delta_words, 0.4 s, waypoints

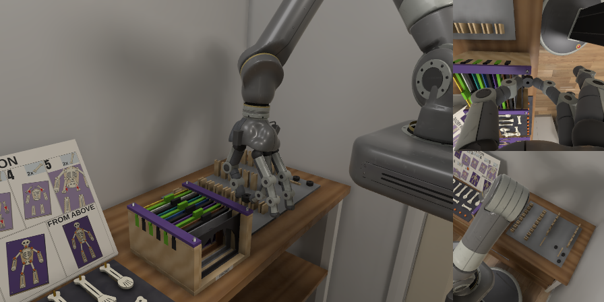R 64 380 757, -4 99 -10, 75 -4 -66, 18, tips 0 -23 175, 30 95 176, 0 18 178, -30 95 176. Base. Camera 559, 1 35 94, 100 -4 0

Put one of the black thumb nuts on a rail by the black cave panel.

R right 3 down 16 away 4 close 15t500515494i500500500m500477490r500500500 B500500500
